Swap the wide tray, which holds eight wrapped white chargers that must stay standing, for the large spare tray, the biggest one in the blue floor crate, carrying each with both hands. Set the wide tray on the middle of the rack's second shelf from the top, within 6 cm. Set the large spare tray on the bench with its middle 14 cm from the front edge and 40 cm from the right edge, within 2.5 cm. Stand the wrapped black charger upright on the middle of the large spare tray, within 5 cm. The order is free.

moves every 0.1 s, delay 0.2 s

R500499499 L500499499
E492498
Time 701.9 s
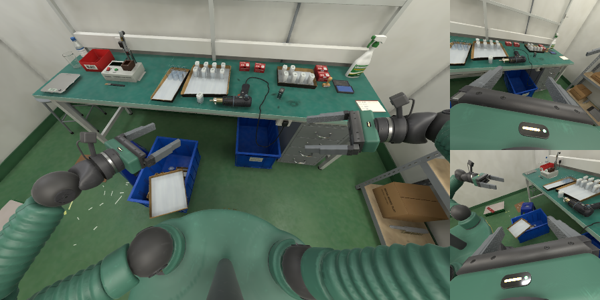C558 R560594328415545528532500595110e574545247 L449599332556531577581497442110e381607214 E506558

E470491
E439482
E406473
E378465
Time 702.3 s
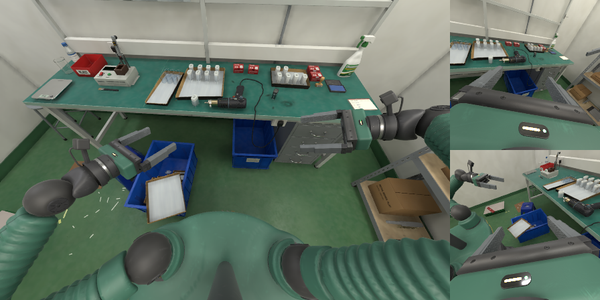C558 R557594330414545525528500596110e574545249 L445599329553531579583497445110e382607209 E504558

E359460
E351457
E355458
E370462
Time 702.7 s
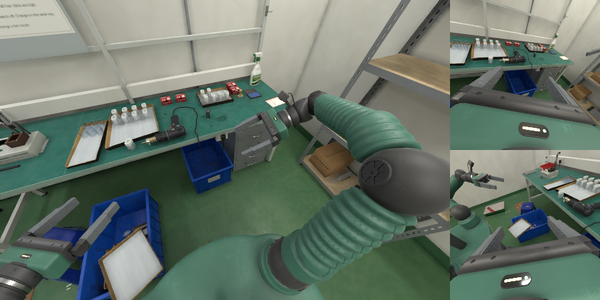C548 R500596345414545476473500596110e556547286 L405601286504531595600497497110e414609150 E472549

E395470
E428479
hold
hold
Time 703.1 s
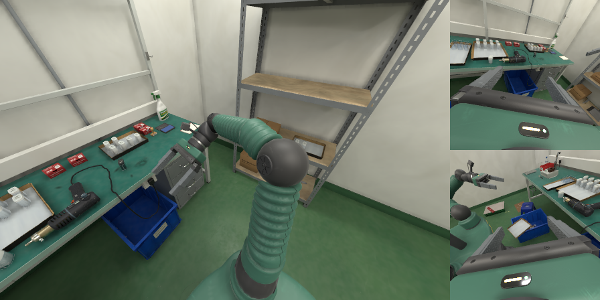C539 R442598329439545435427500568110e521550307 L392603229454531583587497550110e471612118 E440540

hold
hold
hold
hold
hold
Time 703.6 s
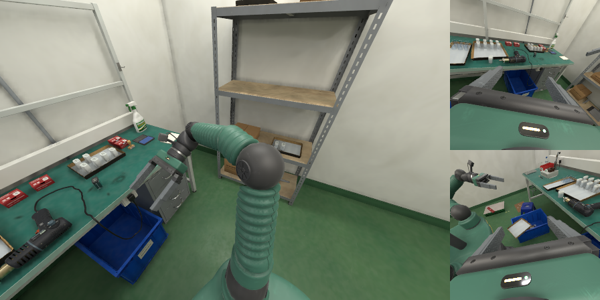C538 R434599323445545429421500561110e515550309 L393604219446531579582497557110e482612116 E435538

E505501
E525506
E555512
E588519
E617525
E636529
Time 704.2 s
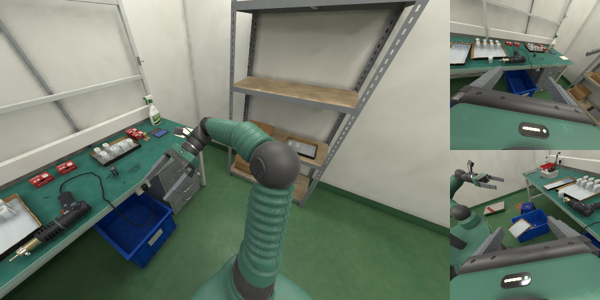C539 R446598331436545437430500572110e525550306 L392603234458531585589497545110e466612119 E443540

E643531
E638530
E621526
E594520
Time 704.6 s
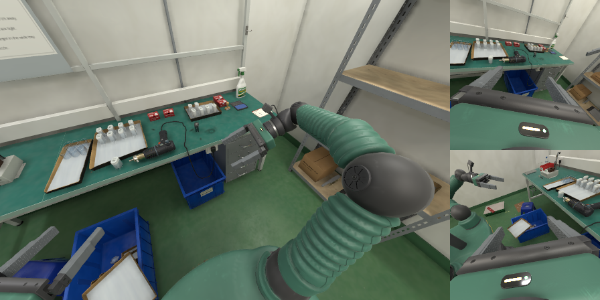C547 R508596344412545483481500598110e560548281 L409601293511531594599497489110e408610156 E476547

E559513
hold
hold
hold
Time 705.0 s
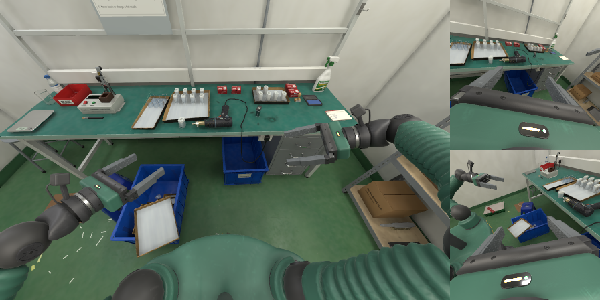C552 R549595333412545517520500598110e572547254 L437600323546531583588497452110e385609198 E499552

hold
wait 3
B507501500
B522502500
R500500503 L500500503 B536502500
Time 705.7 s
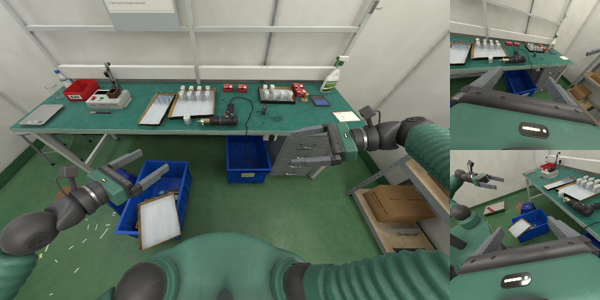C552 R551595332413545519522500598110e573546253 L439600324548531582587497450110e384609200 E500552

B544503500
B543503500
B532502500
B516501500
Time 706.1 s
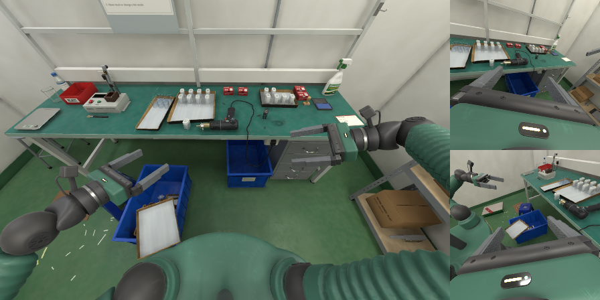C552 R551595332413545520522500598110e573547256 L439600325548531582587497450110e384608203 E500552

B511501499
B521502499
B535503500
B543503500
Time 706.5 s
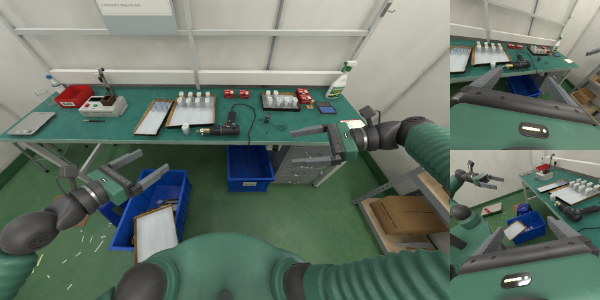C552 R551595332413545519522500598110e573547253 L439600325548531582587497450110e384609201 E500552

B541503499
B529502499
B514501500
B512501500
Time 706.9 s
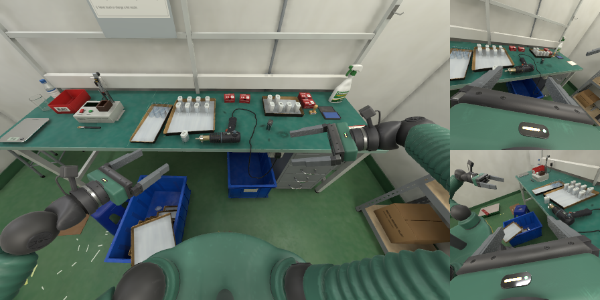C552 R551595331413545519522501598110e573546251 L440600324548531582587496450110e384608199 E500552

B524502499
B537503499
B544503499
B541503499
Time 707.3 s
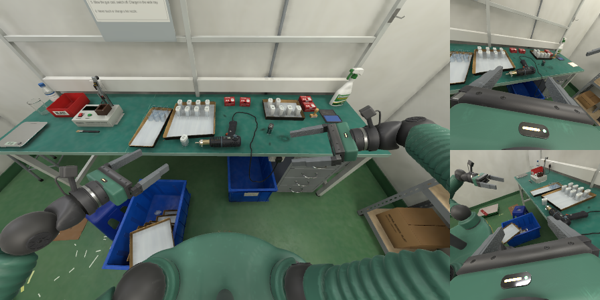C551 R551594332413545520522500598110e573547257 L439599325548530582587497450110e384609204 E500552

B528502499
B513501500
B512501500
B524502500
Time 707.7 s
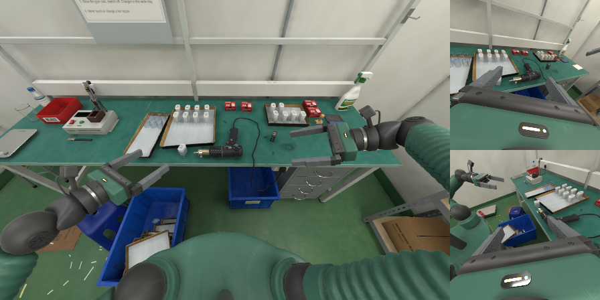C552 R551596331413545519522501598110e573546251 L440601324548532582587496450110e384608198 E500552

B538503500
B543504501
B539503501
B526502500
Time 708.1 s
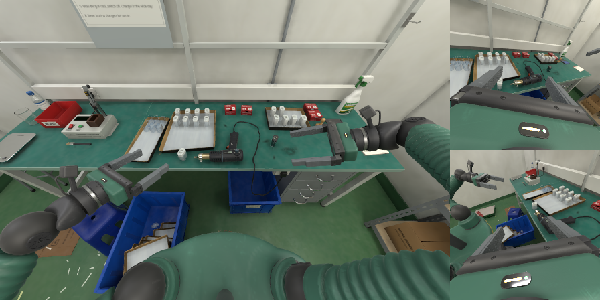C552 R551595332413545520522500598110e573547254 L439600325548531582587497450110e384608202 E500552

B513501500
B513501500
B526502499
B538504499
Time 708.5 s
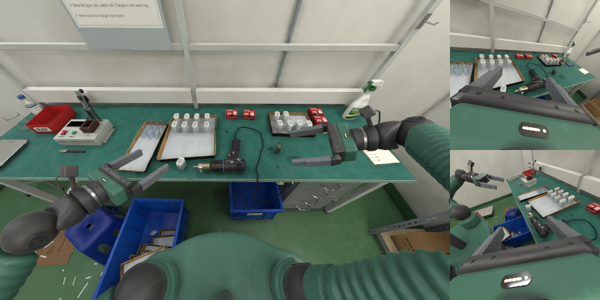C552 R551595331413545519522501598110e573546251 L440600324548531582587496450110e384608199 E500552

B543504499
B538503499
B525502499
hold
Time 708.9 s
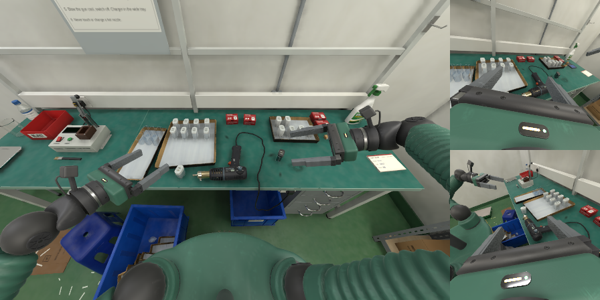C552 R551595332413545520522500598110e572547255 L439600324548531582587497450110e383608203 E500552

hold
hold
hold
hold
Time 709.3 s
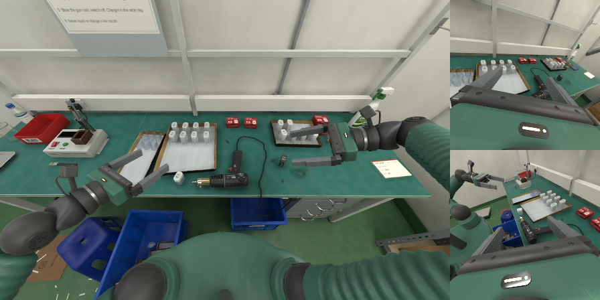C552 R551595331413545519522501598110e573546252 L440600324548531582587496450110e384609199 E500552

hold
hold
R498500502500501500497 L500499504502501500496
R495502508500503501500 L501501512505502499491
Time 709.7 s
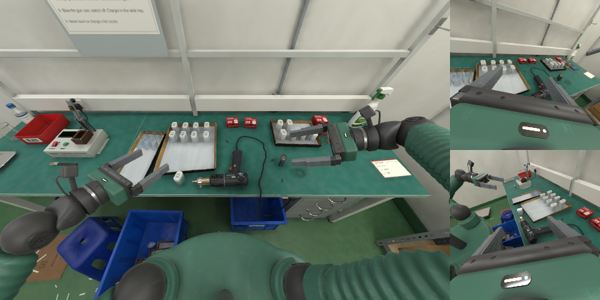C552 R551595332413545519522500598110e573547252 L439600324548531582587497450110e384608200 E500552

R489504516500505501496 L501504524508502498500e493496514
R485506521499507502492 L501506534509502498485e490488519
R481508526499509502500 L499507544511500499500e490475528
R479511529499511502497 L499508551512498500487e490467536
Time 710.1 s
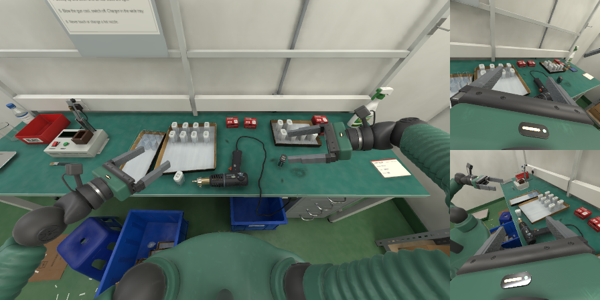C552 R549596335413544523526501597103e573546253 L440601330551525582585498448110e382609204 E500552

R478512529499513502500 L497509553511493502500
R478513527498513501496 L496510553508489503496
R478514525497513501500 L497510548505485504500e525421552
R479515523497514501497 L498510543502483504497e540418555
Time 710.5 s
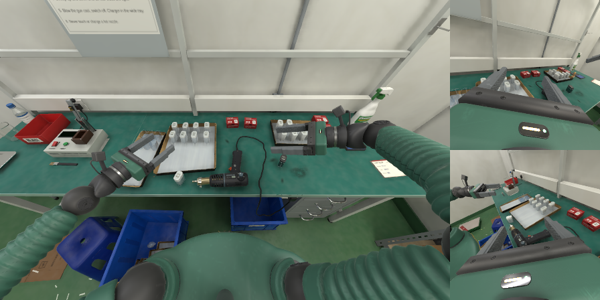C552 R540601347416542534539504592096e571546255 L440605350549512586586506450090e378596218 E500552

R480515521496514501500 L497511537500481505500
R481515518496513501497 L497511532498480505496
R481515516496513500500 L495511528496480504500
R482516515496513500496 L493509525496480503497
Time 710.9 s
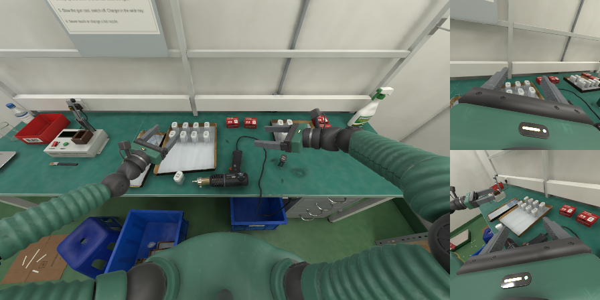C552 R532607356422543546554508584089e566545256 L439610367532511594594512467083e391566241 E500552

R481516513495513500500 L491507523495480502500
R481516512495512500497 L490506522494481502496
R481516511495512499500 L488505521493481501500
R482515511494512499496 L487506520492482500495
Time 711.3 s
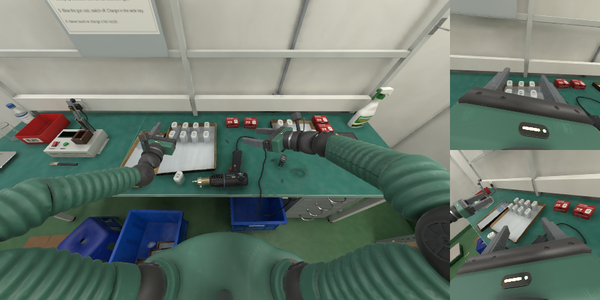C552 R522615364432546557569515571082e562544257 L436615380502517598599516495076e411552259 E500552

R482516510494512499500 L486507518491483499500
R482516510494512499497 L485509517489483498495
R482516509494512499500 L483512516488485496500
R483515509494511498496 L482514514487488495497
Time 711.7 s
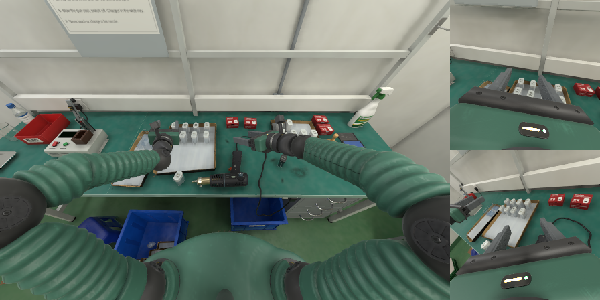C552 R515622369443551564580519557075e561545260 L430618389478527594597517518067e422550269 E500552

R483516509493511498500 L481516511486491493500
R482515510493511498496 L481517509486495491497
R482514510493511498500 L482518507486499489500
R482514511493511498496 L482519505486502489497
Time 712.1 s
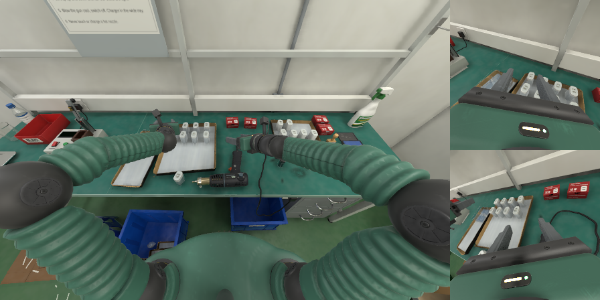C552 R508629373453558567588522543068e562546266 L423624395465543583594516531059e424553277 E500552

R483515511492510497500 L483518503487505488500
R483514513492510497495 L484518501488507488500
R482513515492510496500 L486516499489509488500
R482512518492509496495 L488516498490511488497
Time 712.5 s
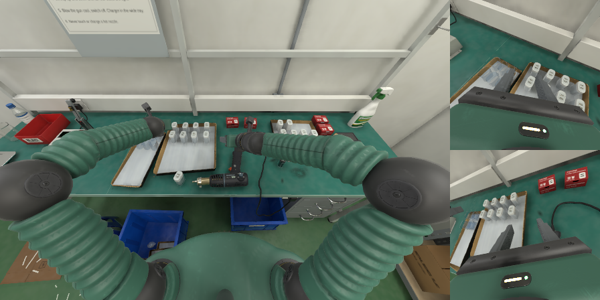C552 R500637379467567566594523524060e563552279 L415633399475566571596507528053e418557280 E500552

R482511521492508496500 L489515497491512488500
R483509523492507496500 L490514496492513488500
R484506522493506496500 L491512496493512490500
R487505520494505496500 L493510496495510492500
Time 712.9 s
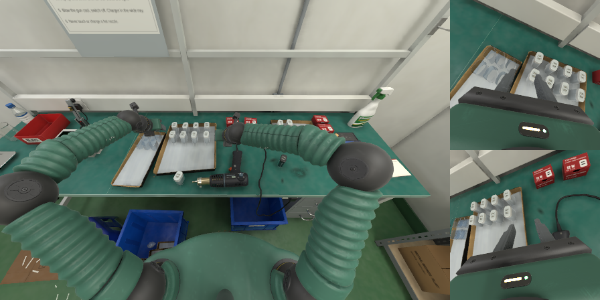C552 R492642386479577561598520509050e559561294 L410640398497578562599493515050e401569280 E500552

R492502515496503497500 L497506496496507494500
R496500510498502498500 L499503497497505496500
L501500498499503498500
R501499500500500500500
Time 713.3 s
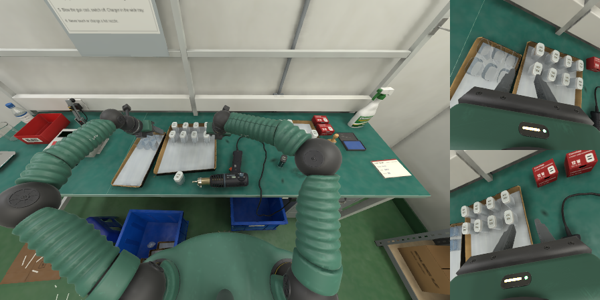C552 R486646395488583554599514500050e550571304 L407645397515583554598481502050e392582281 E500552

hold
hold
hold
hold
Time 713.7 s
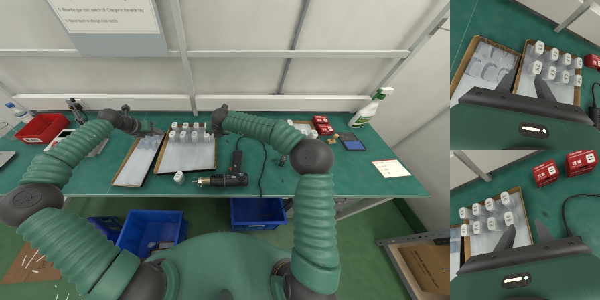C552 R486646396489584553599514500050e549573306 L406646397518583553598479499050e390584282 E500552

hold
R501496498 L501496498
hold
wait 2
R501502501501500501487 L500500501500500500487
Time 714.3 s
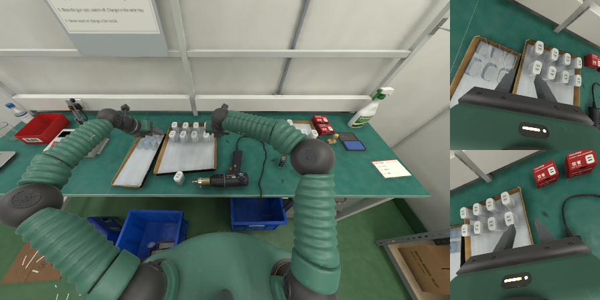C552 R486645396489584553599514500050e549573305 L406645397518583553598479499050e390584282 E500552

R501506504501500501474 L499502502500501499474
R501512508502500501500 L497506504
R499517511503499502490 L496510507501501498472
R499522514503499502500 L494513508501502498500
